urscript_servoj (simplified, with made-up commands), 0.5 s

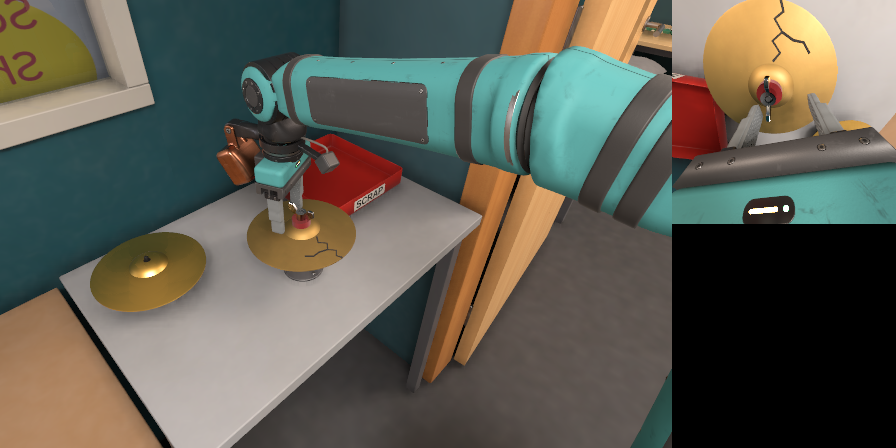R joints 21 4 100 0 77 -28, 649 -226 142, 0 0 -100, -11 99 0, 64. Camera 329 241 587, 33 -69 -64, -89 -45 2
servoj([0.3661, 0.0639, 1.7389, 0.0011, 1.3354, -0.4813])
rq_move(107)

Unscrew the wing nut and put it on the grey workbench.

servoj([0.3107, 0.0208, 1.7867, -0.0003, 1.3297, -0.0332])
